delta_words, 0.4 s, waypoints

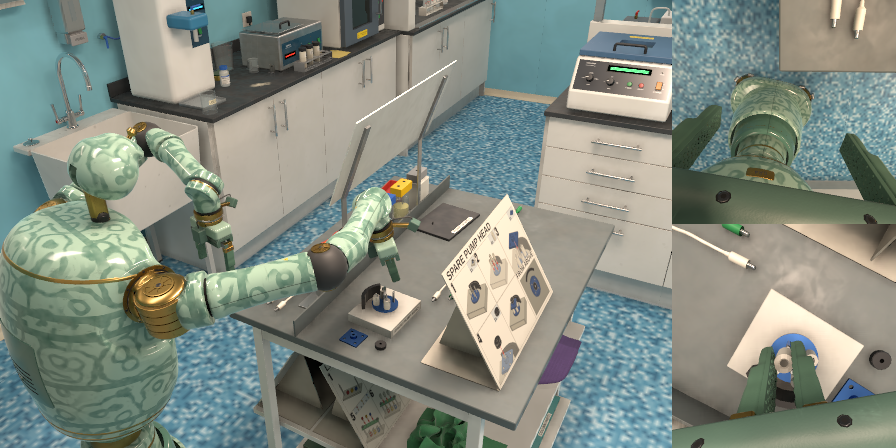R 109 904 1327, 26 96 4, 13 0 -99, 15. L -337 860 1342, 0 100 0, 71 0 -71, 110. Base. Camera 1030, -2 49 87, 100 4 0

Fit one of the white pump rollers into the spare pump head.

R left 2 down 11 near 1 ccw 1 close 5 L right 0
